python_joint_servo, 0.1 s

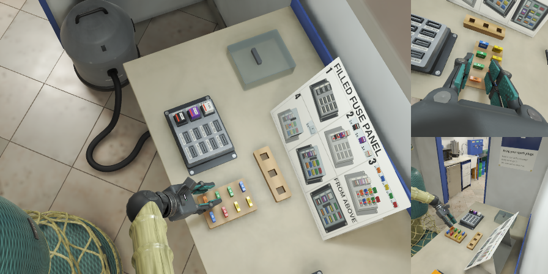R joints 142 32 38 138 54 58 118, 653 -136 85, 73 -6 -69, -8 -100 0, 36. Torso joints 536. Camera 495 -358 1297, 18 29 -94, 88 -47 2
arm.servo_j([2.484, 0.562, 0.660, 2.405, 0.946, 1.021, 2.052])
arm.gripper.move(0.036)
torso.move(0.536)

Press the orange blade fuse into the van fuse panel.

arm.servo_j([2.471, 0.561, 0.658, 2.405, 0.933, 1.029, 2.066])
